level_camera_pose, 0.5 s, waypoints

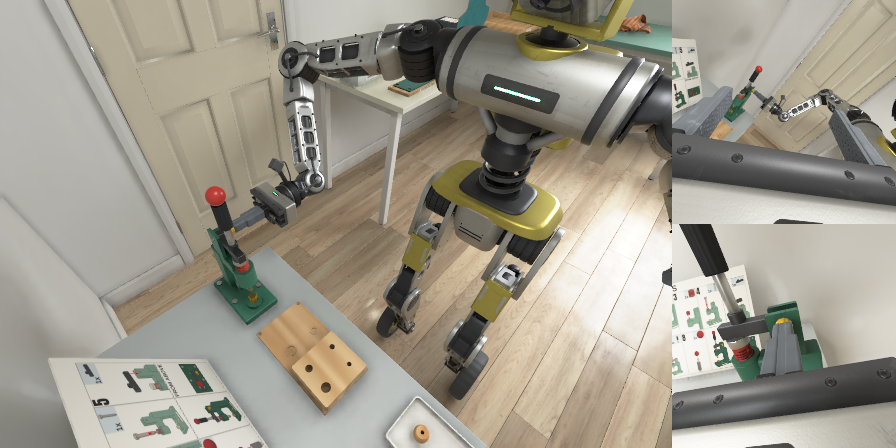R -216 501 497, -72 0 -70, -70 0 72, 0. L 278 170 185, -86 7 50, 43 -41 80, 110. Camera 700, 0 71 71, 100 1 0
R446625374428500430430500572000 L569543296414507550543459580110

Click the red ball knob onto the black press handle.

R443625372428500430430500572000
